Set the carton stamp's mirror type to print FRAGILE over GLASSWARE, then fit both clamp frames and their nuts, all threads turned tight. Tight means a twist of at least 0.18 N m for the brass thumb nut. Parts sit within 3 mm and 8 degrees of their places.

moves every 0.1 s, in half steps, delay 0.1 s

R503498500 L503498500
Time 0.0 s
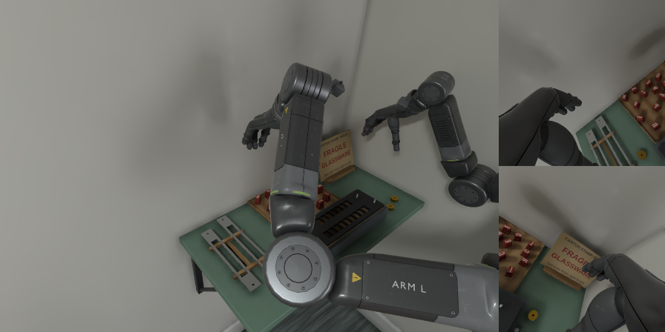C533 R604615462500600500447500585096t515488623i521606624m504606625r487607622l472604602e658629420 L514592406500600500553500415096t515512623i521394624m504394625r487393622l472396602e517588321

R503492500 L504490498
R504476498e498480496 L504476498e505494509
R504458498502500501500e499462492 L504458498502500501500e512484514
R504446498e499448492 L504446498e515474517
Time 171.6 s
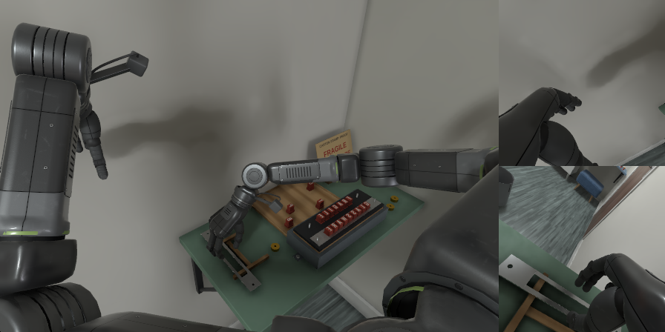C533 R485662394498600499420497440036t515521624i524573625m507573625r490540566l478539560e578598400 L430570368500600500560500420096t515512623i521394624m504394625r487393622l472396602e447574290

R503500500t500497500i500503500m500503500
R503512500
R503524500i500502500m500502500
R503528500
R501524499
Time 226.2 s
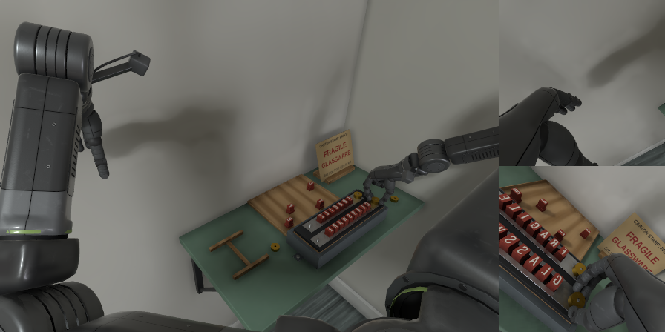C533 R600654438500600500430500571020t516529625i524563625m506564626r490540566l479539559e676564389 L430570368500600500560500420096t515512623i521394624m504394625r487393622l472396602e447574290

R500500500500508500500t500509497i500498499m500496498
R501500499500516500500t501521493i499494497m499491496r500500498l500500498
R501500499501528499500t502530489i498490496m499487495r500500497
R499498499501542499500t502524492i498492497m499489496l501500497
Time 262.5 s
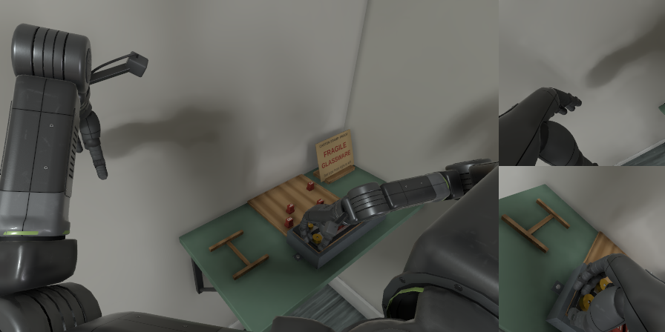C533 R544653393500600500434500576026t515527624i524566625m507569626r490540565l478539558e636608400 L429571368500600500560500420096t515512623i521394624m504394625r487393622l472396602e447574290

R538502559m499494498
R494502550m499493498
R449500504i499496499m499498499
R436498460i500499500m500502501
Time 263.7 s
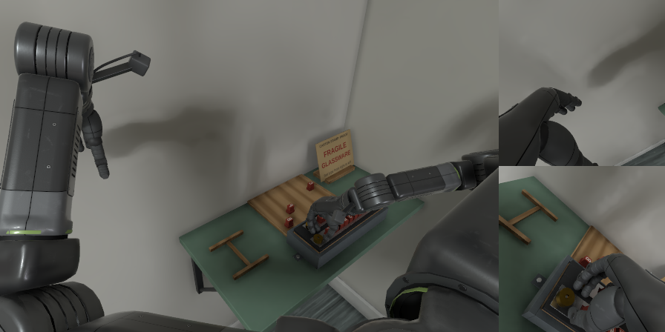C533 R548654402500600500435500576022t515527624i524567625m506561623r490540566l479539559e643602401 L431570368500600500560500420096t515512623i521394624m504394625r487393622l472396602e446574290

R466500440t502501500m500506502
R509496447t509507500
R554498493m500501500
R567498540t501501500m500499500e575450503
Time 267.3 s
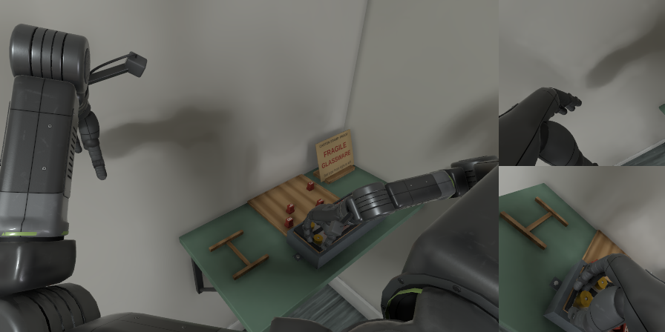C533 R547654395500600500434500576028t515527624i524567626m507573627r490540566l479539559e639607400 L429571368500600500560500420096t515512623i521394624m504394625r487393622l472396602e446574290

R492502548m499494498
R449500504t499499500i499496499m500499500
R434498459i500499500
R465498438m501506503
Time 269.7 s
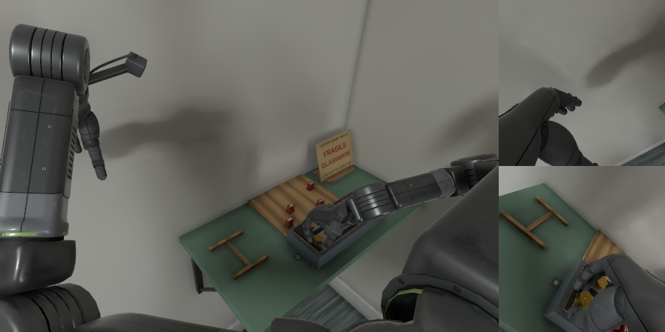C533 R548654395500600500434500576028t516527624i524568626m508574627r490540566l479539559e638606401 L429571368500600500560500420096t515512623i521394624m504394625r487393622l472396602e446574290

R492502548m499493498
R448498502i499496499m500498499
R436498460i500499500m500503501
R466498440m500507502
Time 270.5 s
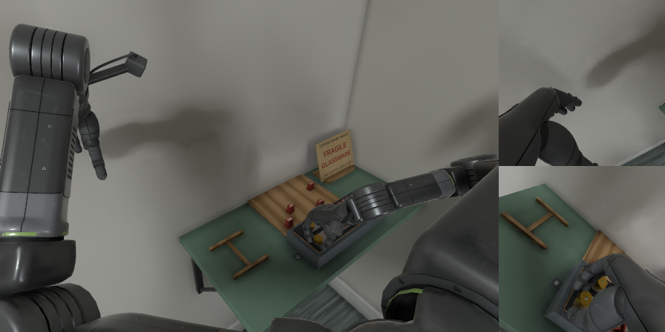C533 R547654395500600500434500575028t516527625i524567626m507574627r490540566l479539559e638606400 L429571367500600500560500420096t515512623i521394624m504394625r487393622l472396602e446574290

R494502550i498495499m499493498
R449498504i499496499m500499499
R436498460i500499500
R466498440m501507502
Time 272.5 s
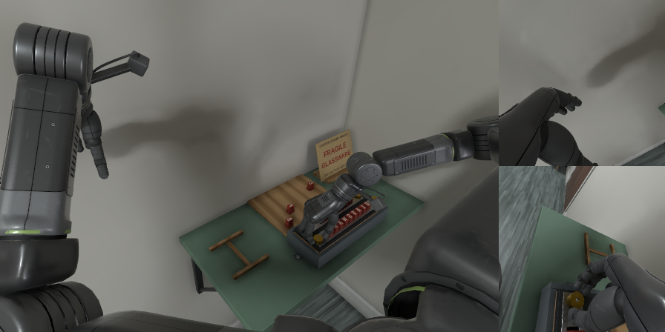C533 R546654398500600500403500475025t515526625i524567625m506566625r490540566l479539559e644584409 L430570368500600500560500420096t515512623i521394624m504394625r487393622l472396602e447574290

hold
hold
Rt500503500i500499500m500499500
R503500497t500502500i500495500m500495500
R503500497500502500500
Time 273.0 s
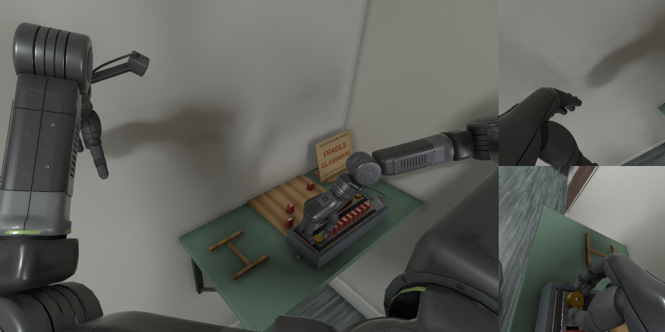C533 R546654398500600500403500474024t515527625i524566625m506566625r490540566l479539559e644584409 L430570368500600500560500420096t515512623i521394624m504394625r487393622l472396602e447574290

R503498497500506500500i500495500m500495500
R501498499500512500500t501502500i500499500m500499500
R501498499500520500500t502514496i499495498m500495497r500500499l500500499
R503498497500534500500t503525492i498490496m499490495r500500497l500500497
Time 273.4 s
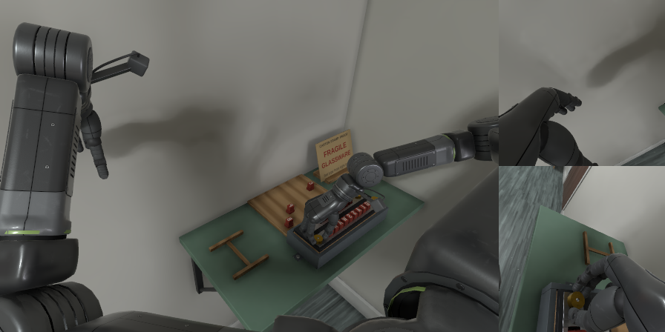C533 R547654398500600500402500480021t514527625i524563626m506563626r490540566l479539559e644584409 L430570368500600500560500420096t515512623i521394624m504394625r487393622l472396602e447574290

R501498499500544500500t504531488i498486495m499486493
R501498499500548500500r500500497
R500498500500548500500t505526490i498489496m500486494r500500497l501500498
R500496500500550500500t507528489i497488495m500485493l501501498
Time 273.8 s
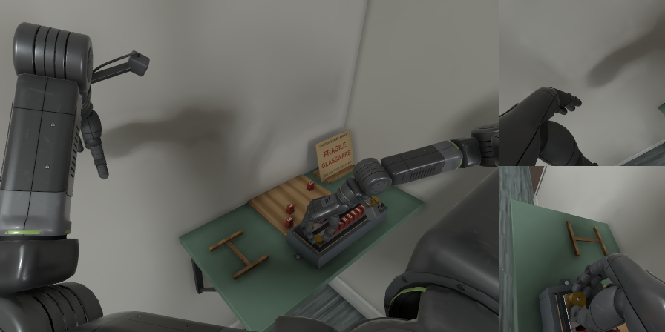C533 R547654397500600499401500511016t512531624i525561625m506563625r490540563l479539556e647588407 L430570368500600500560500420096t515512623i521394624m504394625r487393622l472396602e447574290

R500496500501550501500r500500497l501501498
R500496500501550499500t510527490m499484493r500500497l500500498e489528495
R500496500501550499500i497488496l500500498
R501496501500550500500t512527489m499483492r500501497l500500498
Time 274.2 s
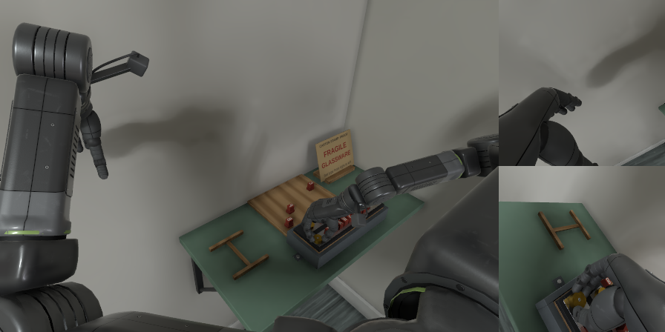C533 R546654397500600500411500545015t509532623i524560624m506563625r491540559l479540554e646594405 L430570368500600500560500420096t515512623i521394624m504394625r487393622l472396602e447574290

R503496500500550500500
R503498500501550499500
R504498501501546499500t513527489r499501499l500501499
R504496501500530500500e479514499
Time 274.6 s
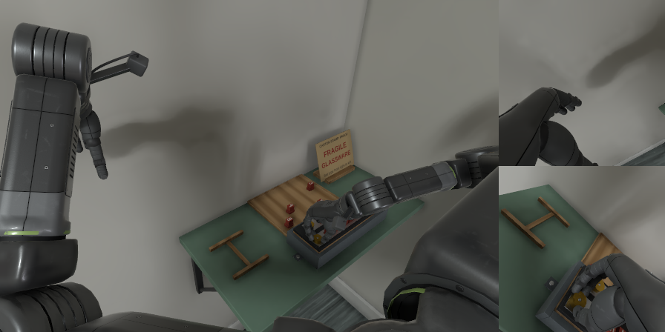C533 R546654397500600500432500573015t509532623i524559625m507564626r491541557l479540552e640601403 L430570368500600500560500420096t515512623i521394624m504394625r487393622l472396602e446574290

hold
Rt515527489m499481491r500501499l500501499
hold
R503498500500500500500
hold
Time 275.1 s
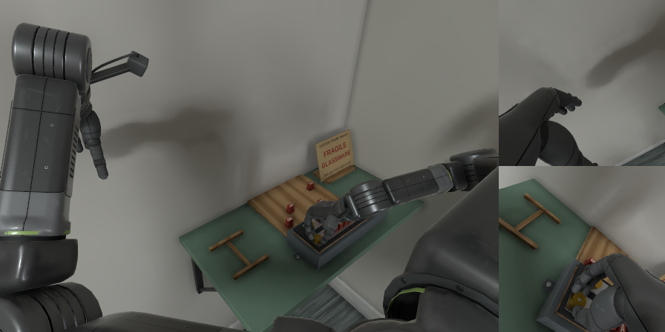C533 R546654397499600500438500579015t510532623i525560625m508564626r490542556l478542551e638603403 L430570368500600500560500420096t515512623i521394624m504394625r487393622l472396602e447574290

Rt516527489
hold
R501498499500500500500
Rt516528489i496488495
hold
Rt517528488
Rt514527489i497488495
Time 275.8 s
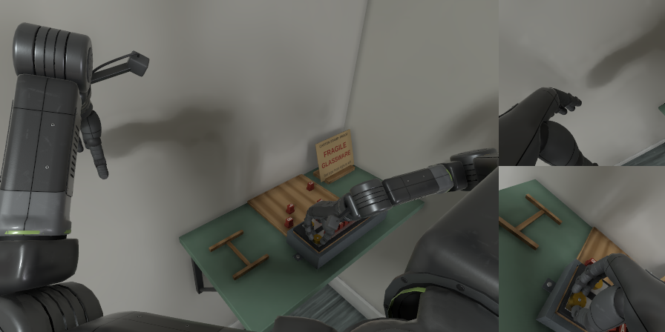C533 R546654397500600499438500578016t512531624i524560625m508564626r490542556l478542551e638603403 L430570368500600500560500420096t515512623i521394624m504394625r487393622l472396602e447574290

R503498500t508513496i499494498m498491496
R504498501t499500500i501500500m500500501
R504498501501504499500t500499500i500501500m500501500
Rt500499500i499502500m501502500
R504498499t501499500i499502500m501502499
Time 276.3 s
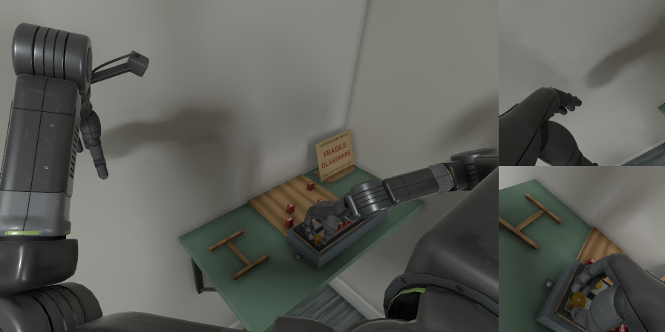C533 R546654397500600500438500578019t511529624i526561625m507565626r490542556l478542551e638603403 L430570368500600500560500420096t515512623i521394624m504394625r487393622l472396602e447574290

R504494499t501497500i499503500m501504500
R501478499t500496500i500503500m500502500
R501458499t500497500
R501436499t501499500r500499502l500499501
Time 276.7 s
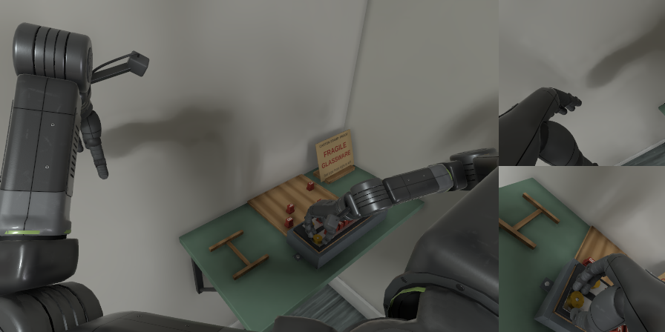C533 R547652397500600500439500579025t512527624i524565625m508568626r490542556l478542551e638603403 L430570368500600500560500420096t515512623i521394624m504394625r487393622l472396602e447574290

R501418499t502500500i499501500m499499500r500497503l501497503
R501412499t503501500r500498506l500499504
R501414499r500499504l500499503e483466523
R501432499r500500503l500499506
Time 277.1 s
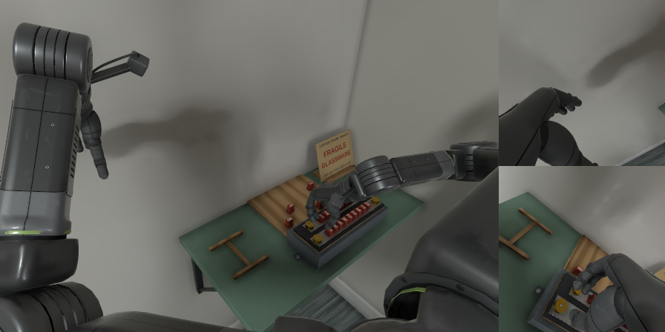C533 R547637398500600500439500579027t513525624i524567625m507568626r490540559l479540553e636598406 L430570368500600500560500420096t515512623i521394624m504394625r487393622l472396602e447574290

R501456499r500500502
R500476497r500500502
Rr500500502
Rr500500502
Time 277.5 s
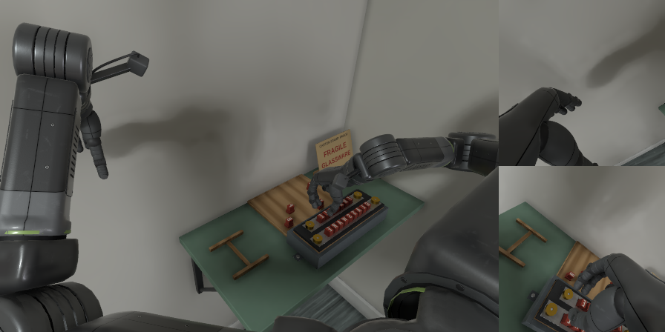C533 R547627397500600500439500579026t515526624i524567625m507567626r490540563l478539559e633594409 L430570368500600500560500420096t515512623i521394624m504394625r487393622l472396602e447574290

Rr500500502
Rr500500502
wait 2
R503500500
hold
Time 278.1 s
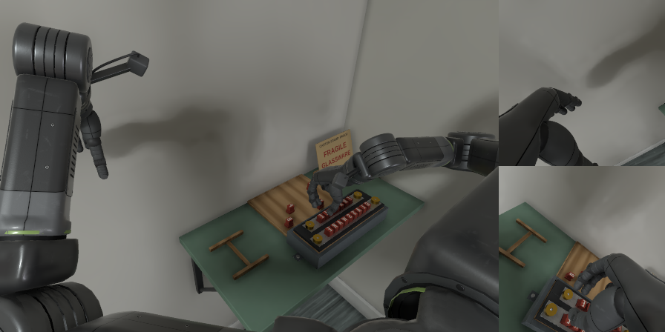C533 R546626397500600500439500579026t515526624i524567625m507567626r490540566l478539559e633594409 L430570368500600500560500420096t515512623i521394624m504394625r487393622l472396602e447574290

R503498500
hold
hold
hold
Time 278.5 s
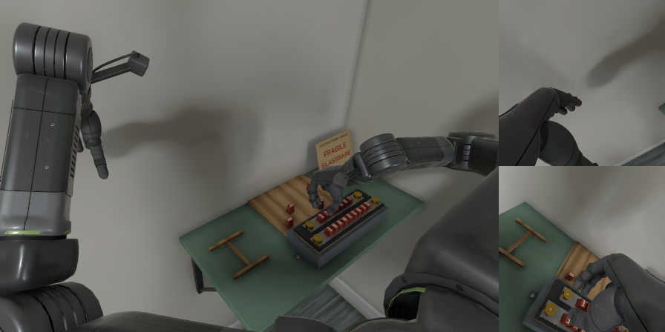C533 R547627398500600500439500579026t515526624i524567625m507567626r490540566l478539559e634594409 L430570368500600500560500420096t515512623i521394624m504394625r487393622l472396602e447574290

hold
hold
hold
hold
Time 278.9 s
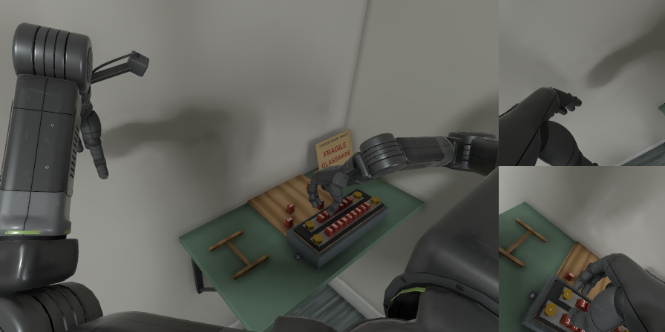C533 R547627398500600500439500579026t515526624i524567625m507567626r490540566l478539559e634594409 L430570368500600500560500420096t515512623i521394624m504394625r487393622l472396602e447574290

done
